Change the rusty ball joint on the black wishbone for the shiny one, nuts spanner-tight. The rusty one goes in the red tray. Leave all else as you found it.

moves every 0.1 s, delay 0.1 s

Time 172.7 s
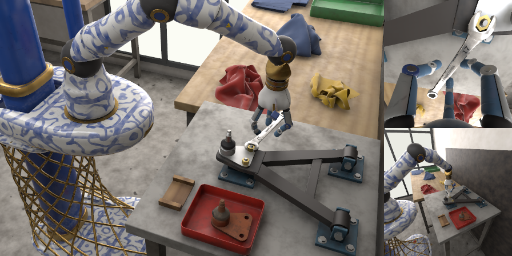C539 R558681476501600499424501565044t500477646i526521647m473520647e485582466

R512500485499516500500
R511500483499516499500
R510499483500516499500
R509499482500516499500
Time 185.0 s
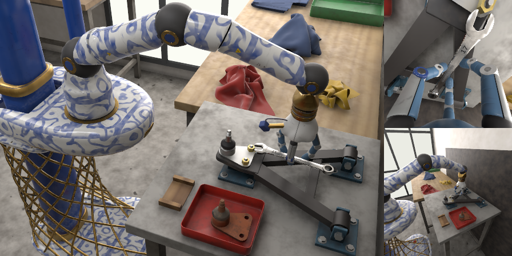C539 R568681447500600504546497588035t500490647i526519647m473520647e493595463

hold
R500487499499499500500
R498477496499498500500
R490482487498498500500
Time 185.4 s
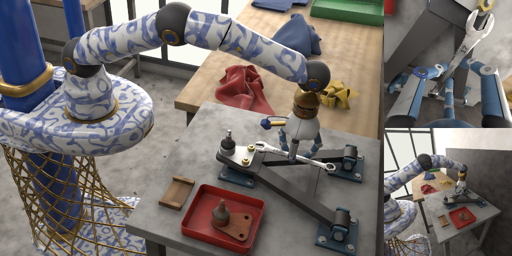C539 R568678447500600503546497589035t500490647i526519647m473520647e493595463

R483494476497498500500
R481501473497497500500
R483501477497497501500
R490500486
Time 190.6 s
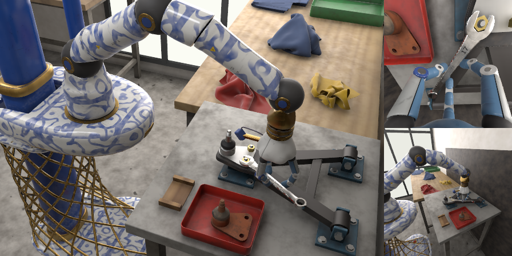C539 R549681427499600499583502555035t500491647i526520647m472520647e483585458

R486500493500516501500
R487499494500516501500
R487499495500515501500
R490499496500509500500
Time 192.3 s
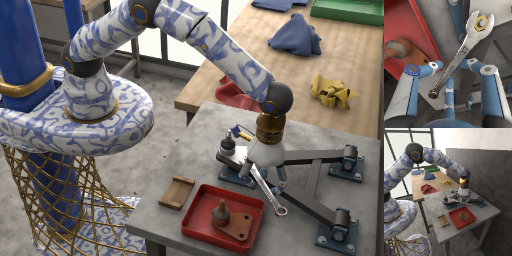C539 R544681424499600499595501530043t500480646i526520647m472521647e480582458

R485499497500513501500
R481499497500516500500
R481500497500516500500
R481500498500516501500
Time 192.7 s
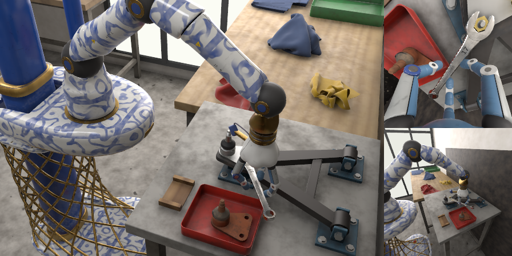C539 R539681423499600499599501512043t500479646i526521647m472521647e478579459

R481499500500515501500
R480499501500515501500
R480499502501515501500
R481500503501514501500
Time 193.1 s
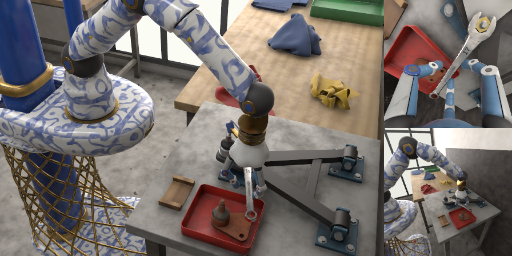C539 R533680423499600499599501489045t500479646i526523647m472524647e476576461

R482500504500513501500
R483500505500513502500
R484499505501511502500
R487500504501507501500
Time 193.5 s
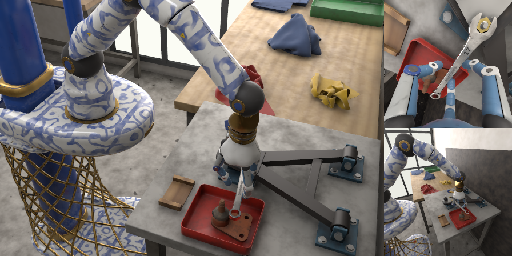C539 R528681424499600499595501470047t500479646i527525647m472526647e474573463

hold
hold
hold
R495501502501499500500
R497503501502499499500
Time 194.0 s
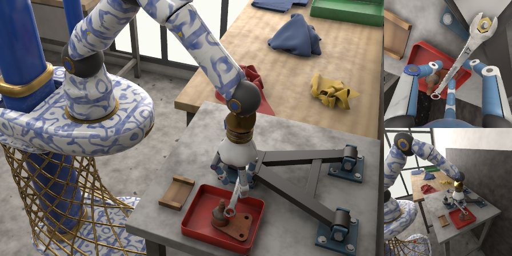C539 R527681425499600500594501466048t500479646i527526647m473527647e473572464

R498502501501500498500
R500501500500500498500
R500501500
R500501500500499499500
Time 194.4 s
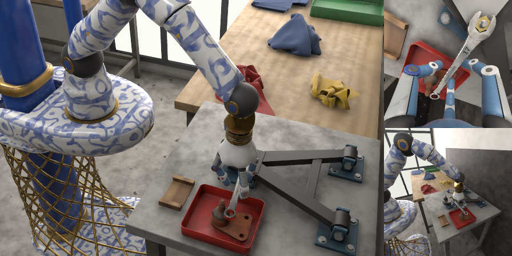C539 R528681424502600501594498466045t500479646i527523647m472523647e472572463

R499500501
hold
R498500501500500500500
hold
R497500501
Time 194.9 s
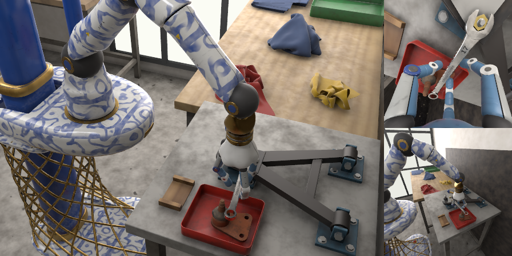C539 R529681424504600500594496466042t500479646i527519647m472520647e472572463

hold
R498500501
R499500501
R499500501
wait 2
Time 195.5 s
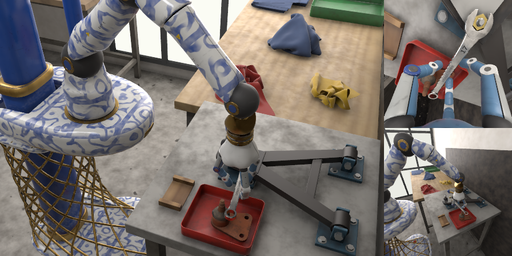C539 R529681424504600500594496466042t500479646i526519647m472519647e473572463

Rt500506500
hold
Rt500506500
Rt500507499
Rt500508498
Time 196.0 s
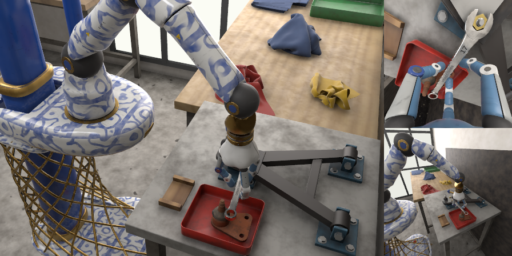C539 R529681424504600500594496466038t500486646i526519647m472519647e473573463

Rt500508498
Rt500507498
hold
R499499500t500509496
Rt500509496
hold
R499500501
hold
R501500500500498500500
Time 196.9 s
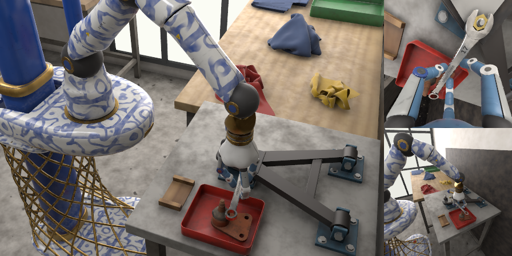C539 R529681424504600500594497466035t500491646i527520647m472521647e473573463

R503500499500497500500
R503500498500497500500
R503499498500497500500
R503499497500496500500
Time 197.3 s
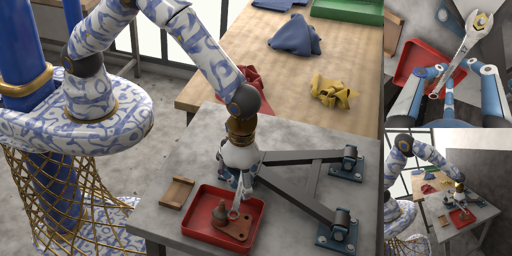C539 R530682424504600501595497470035t500491646i527519647m472521647e473573462

R503499497500496500500
R501499497500499500500
R498499498500503500500
R496500498500505500500
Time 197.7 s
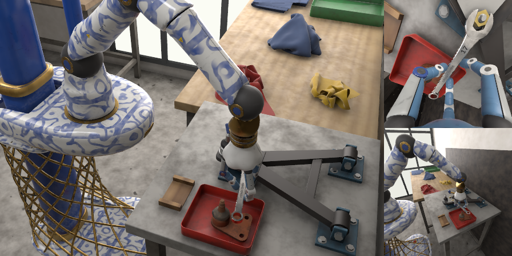C539 R531681422503600501596497473035t500491646i527519647m472521647e474574461

R497500497500504500500
R499499496500501500500
R502499494500498500500
R502499492
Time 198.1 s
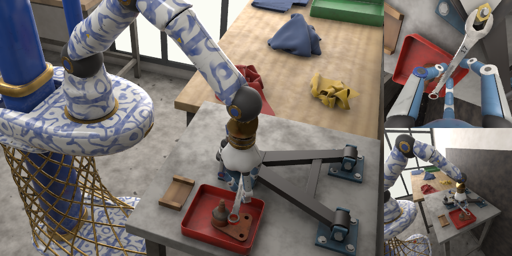C539 R530681421503600501595497469035t500491646i527519647m472521647e473574461

R501498490
R500498493
hold
hold
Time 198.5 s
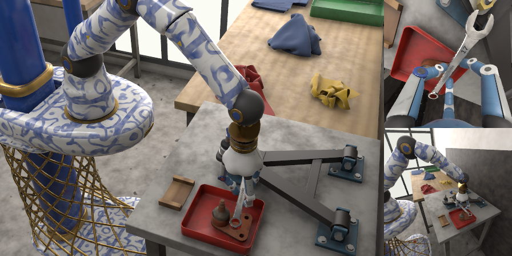C539 R530681418503600501595497470035t500491646i527519647m472520647e474576459

hold
R511498499500488503500
R522497498499476505500
R530499500499470504500
R531499503500469501500
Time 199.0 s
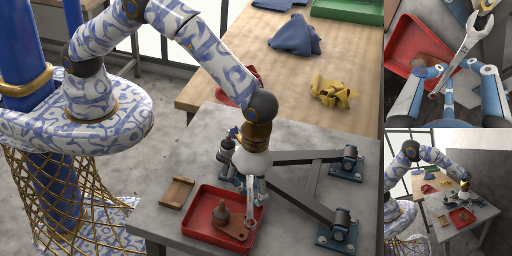C539 R536680417498600500600502493035t500491646i527520647m472520647e477579458

R531499507500468500500
R530500510500468499500
R529500514500468499500
R527500516500468499500
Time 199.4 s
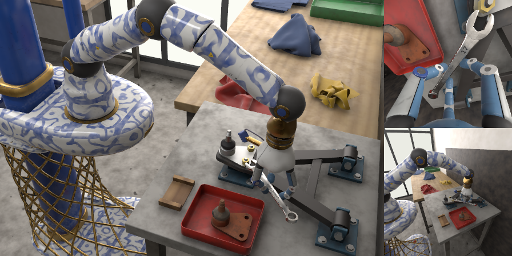C539 R550680420498600500592502539035t500491646i527520647m472520647e483587456

R524500520500468499500
R522499523500468499500
R519499525499468499500
R516499527499469500500
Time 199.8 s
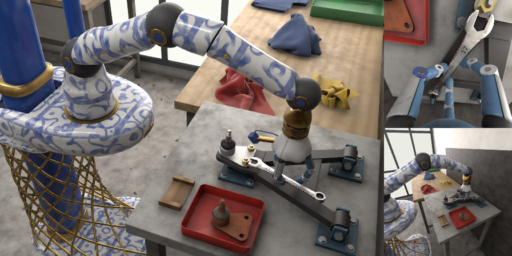C539 R560680429499600499563502577035t500491646i527520647m472520647e488593457

R513500530500469500500
R510500531501468500500
R505499531500468499500
R502499532500468499500
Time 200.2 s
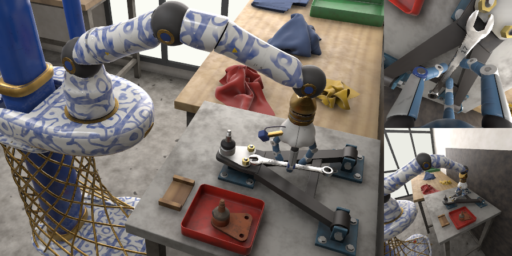C539 R565681442499600498521502598035t500491646i527520647m472520647e491593461

R498498531500469500500
R495499528500472500500
R494500517501483500500
R495500504501494500500
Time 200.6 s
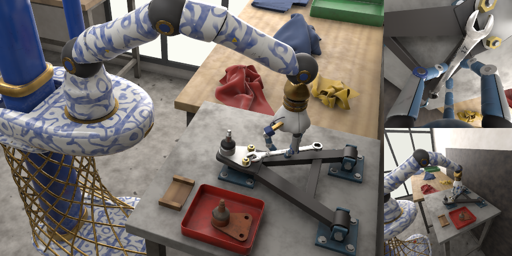C539 R564680454500600498478502598035t500491646i527520647m472520647e489589464

R495500497
R494500497500500500500
R494499500500497500500
R496499502500495500500
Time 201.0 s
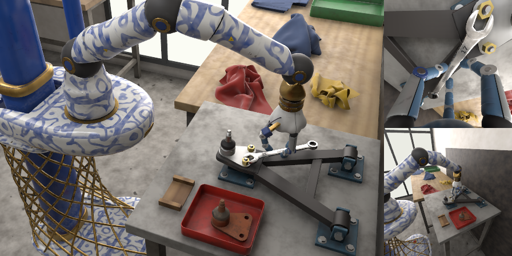C539 R562681454500600498475502597035t500491646i526520647m472520647e488587463

R497499499500499501500
R499499495500504501500
R499500492500507500500
R499500493500507500500
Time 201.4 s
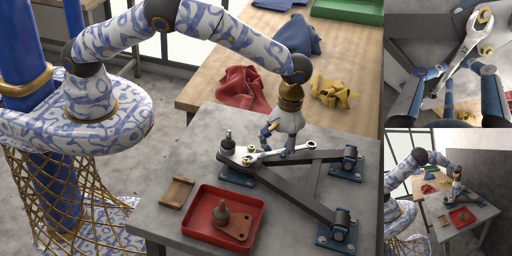C539 R561681453500600498476502597035t500491646i526520647m472520647e487587463

R498499498500501500500
R496499502500496500500
R495499504500493500500
R496499504500494500500
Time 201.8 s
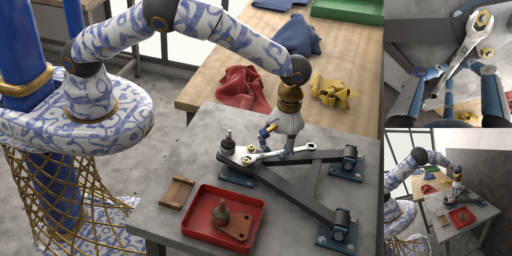C539 R560681452500600498476502597035t500491646i526520647m472520647e486586462

R498499500500499500500
R499499496500504500500
R499499494500506500500
R500499494500506500500
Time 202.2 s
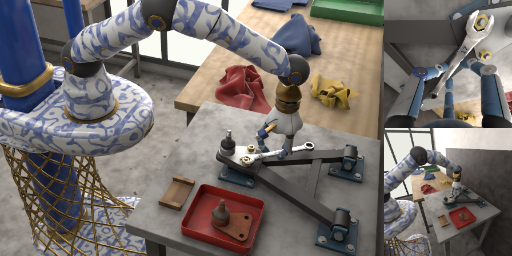C539 R559681452500600498476502597035t500491646i526520647m472520647e486585462

R500500498500502500500
R499500502500497500500
R499499503500496500500
hold
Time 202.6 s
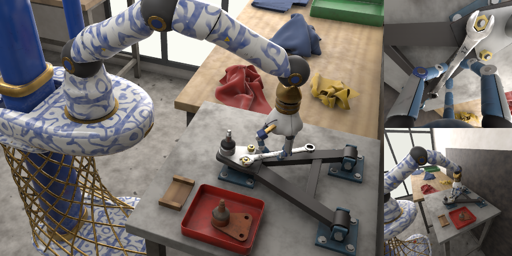C539 R559681451500600498477502597035t500491646i526520647m472520647e486586462

hold
hold
R500499498500502500500
R501499496500504500500
R501500495500505500500
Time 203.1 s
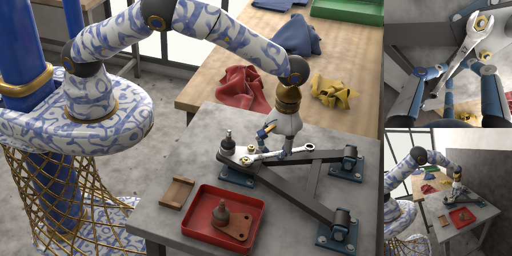C539 R559681451500600498478502598035t500491646i526520647m472520647e486585462

R501500495500504500500
hold
R500499496499501500500
hold
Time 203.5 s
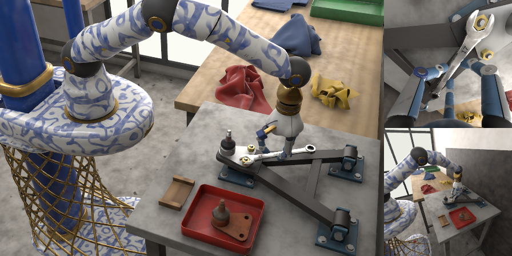C539 R560681450500600499482501598035t500492646i527520647m472522647e486586462

hold
Rt500496499
hold
Rt500496499
Rt500495499
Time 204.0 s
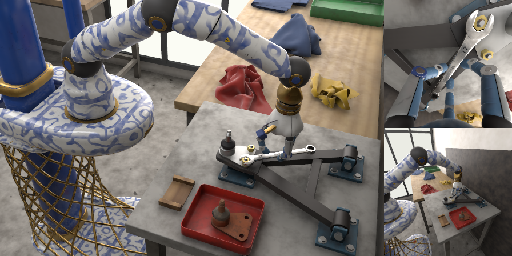C539 R559681450500600498482502598037t500489645i527520647m472522647e486586462

Rt500494500
Rt500492501
hold
hold
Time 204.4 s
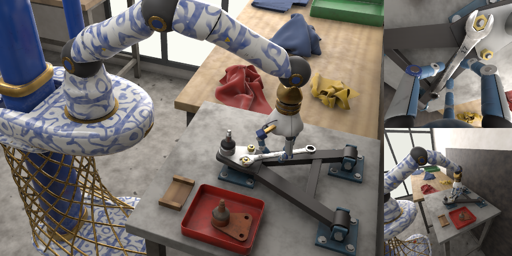C539 R559681450500600498482502598041t500483645i527520647m472521647e486586462

hold
R501499490500506500500
R502499483500512500500
R501500478499515500500
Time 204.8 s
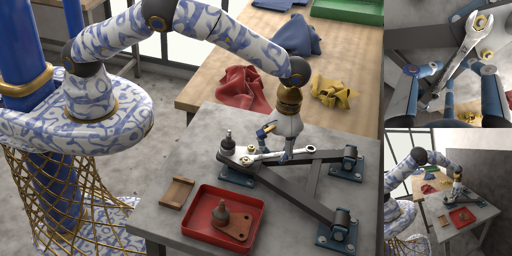C539 R560681450499600499485501599044t500479645i527520647m472523647e486586462

R500500475499515500500
R499499475499515500500
R498499474499515500500
R496500474499516500500
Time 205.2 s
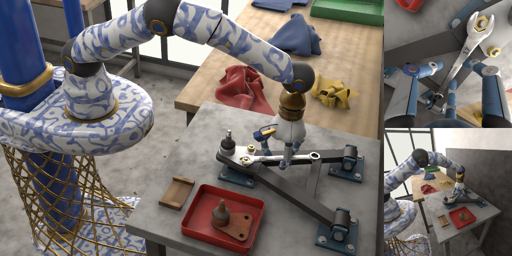C539 R560681444499600499506501600049t500479645i528525647m473529647e487588460

R494500474499515500500
R495499478498510500500
hold
R497500488
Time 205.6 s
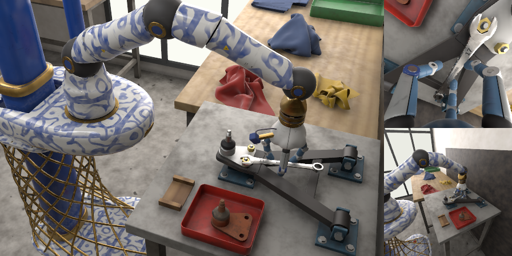C539 R559681439499600500524501597052t500479645i528529647m473532647e487589459

hold
hold
R496500486499503500500
R495500483499506500500
R494500482499507500500
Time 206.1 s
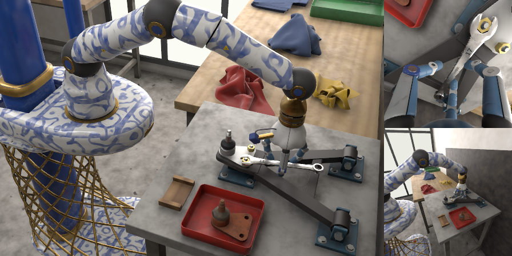C539 R559681439499600500525501597053t500479645i528529647m473532647e487589459

R494499483498507500500
R494499484
R495500486
hold
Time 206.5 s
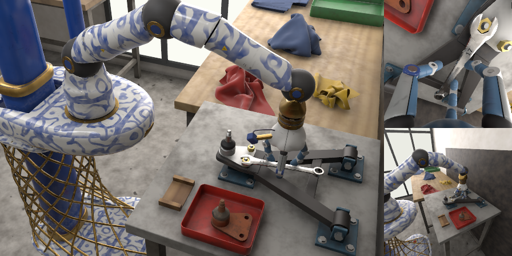C539 R558681437499600499532501595054t500479645i528530647m473533647e486589459

hold
R494500485499504500500
R493500483499506500500
R492500482499507501500
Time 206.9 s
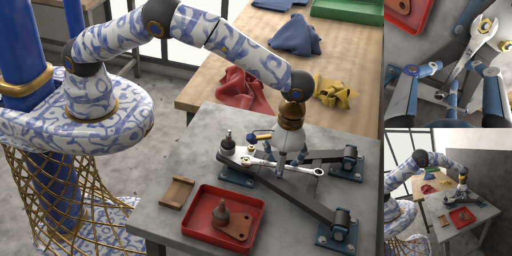C539 R558681436499600500535500594054t500479645i528530647m473534647e486589458

R492500483498507501500
hold
hold
hold
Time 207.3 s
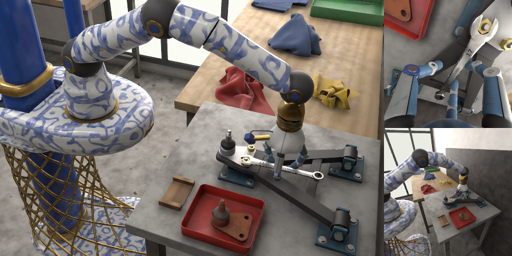C539 R557681435499600499541501591055t500479645i527531647m472535647e486588458

R494500485499504500500
R492500483499506500500
R491500483499506501500
R492499484498506501500
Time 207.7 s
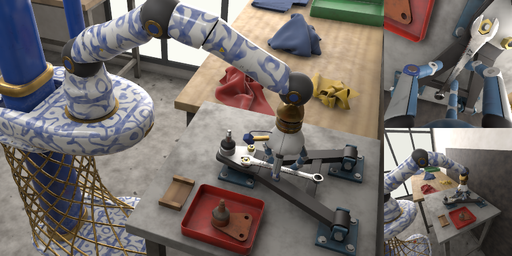C539 R556681434499600500545500589055t500479645i527531647m472535647e485588458

R492499485
hold
R494500486
hold
R493500486
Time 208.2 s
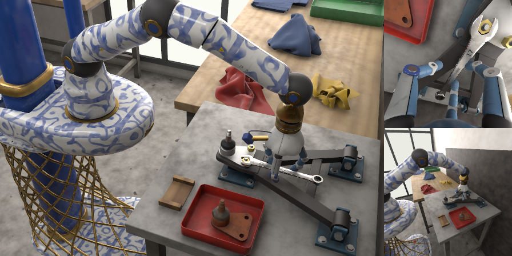C539 R556681433499600500548501588056t500479645i528532647m472536647e485588458

R492500485499503500500
R491500484499506501500
R490499483498507501500
R490499483498506501500
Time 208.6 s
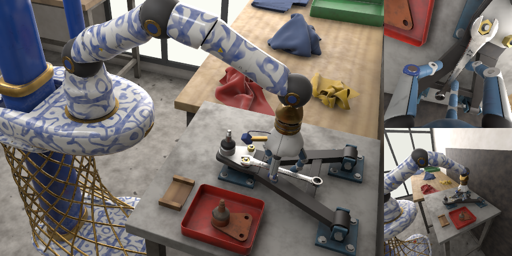C539 R555681432499600500551501586056t500479645i527532647m472536647e485588458

hold
hold
hold
R491500485499504500500
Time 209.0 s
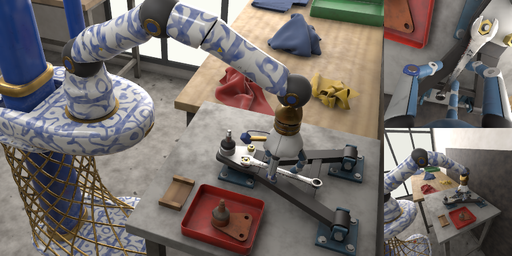C539 R555681432499600500554501584057t500479645i528533647m472537647e485588458

R490500483499506500500
R488499482498506501500
R488499482498506501500
R489500483
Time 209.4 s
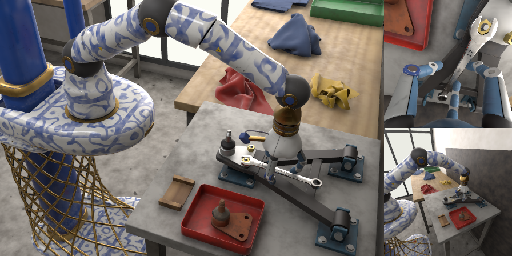C539 R554681431499600500558500581060t500479645i528534647m473541646e484587457

hold
hold
R494501488500500502500
R497503492501497502500
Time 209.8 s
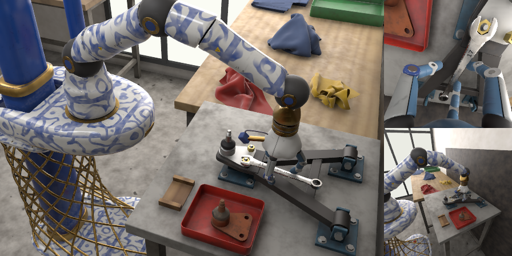C539 R554681431500600500559500580061t500479645i528535647m473542646e484587457

R500503497501495501500
R502501501501494500500
R503501503501494499500
R502500503501495499500
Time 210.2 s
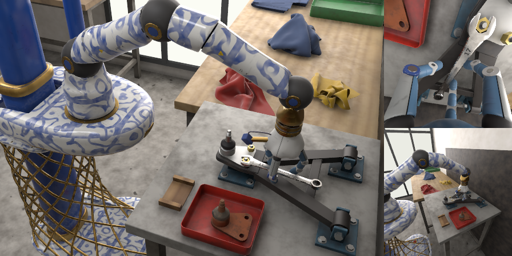C539 R556681433499600503552498585050t500479645i527526647m472529647e485589457

R500500501
R499500498500499500500i499491499
Rm501492499
Ri500493499
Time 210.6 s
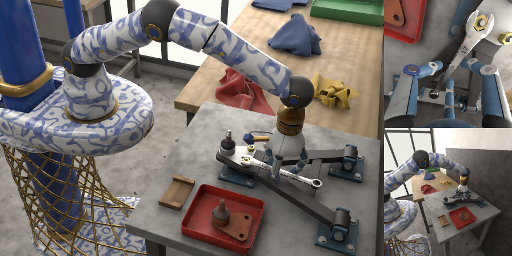C539 R557681435500600504549496587043t500479645i527520647m472521647e486590457

hold
R498499498
R499499499m500494499
hold
hold
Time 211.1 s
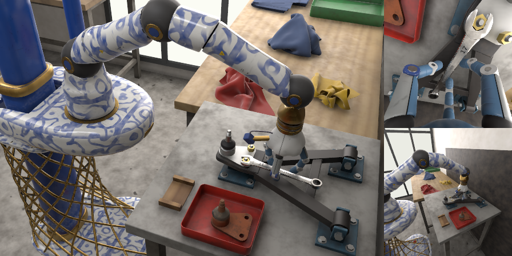C539 R557681435500600504549496587042t500479645i527518647m472520647e486589457

Rm500495500
hold
Rt500504501
Rt500506500
Rt500506500
Rt500507499
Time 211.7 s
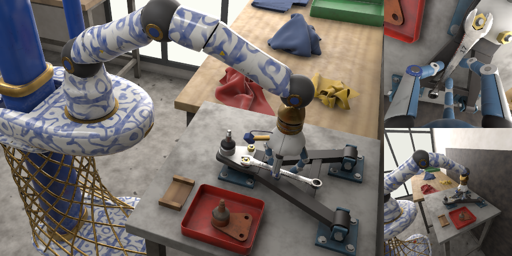C539 R557681436500600504549496587039t500484646i527518647m472519647e486589457

Rt500507499
Rt500507499
Rt500507499
hold
hold
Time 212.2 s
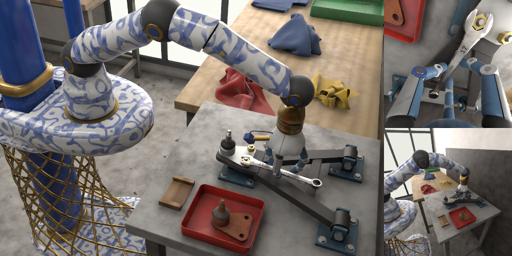C539 R557681435500600504549496587036t500490646i527519647m472520647e486589457

Rt500511495
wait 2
R500500501500498500500m500493499
R501500502500497500500t500509496i499493499m500492499
R502499503500497500500
R502499503500497500500
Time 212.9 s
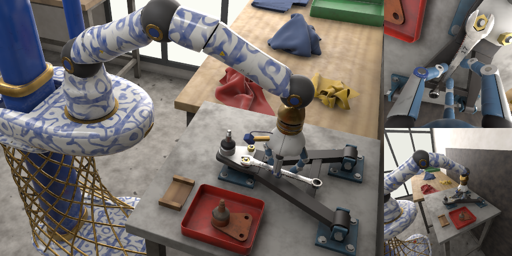C539 R557682435500600504547497588035t500491646i527520647m472521647e486590457

R503499503500497500500
R504499502500497500500
R504499500500499500500
R503500498500502500500
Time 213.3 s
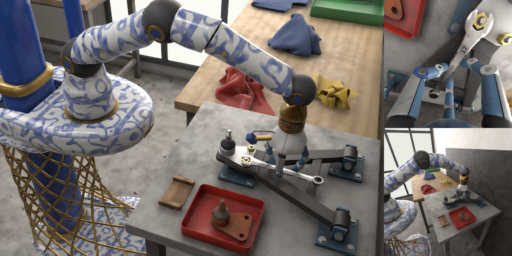C539 R558681436499600504543497590035t500491647i527519647m472521647e487590458

R502500496500505500500
R502500496500505500500
R503499499500501500500
R506499501500498499500
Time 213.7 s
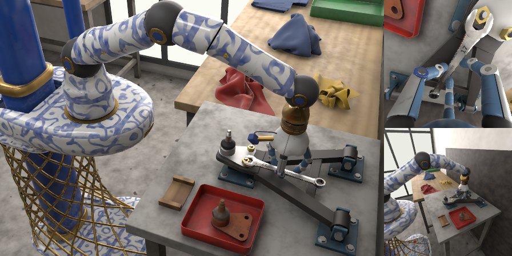C539 R559682435499600504547497588035t500491647i527519647m472521647e488592457

R509498500500497499500
R510498499
R507498499500500500500
R502499500
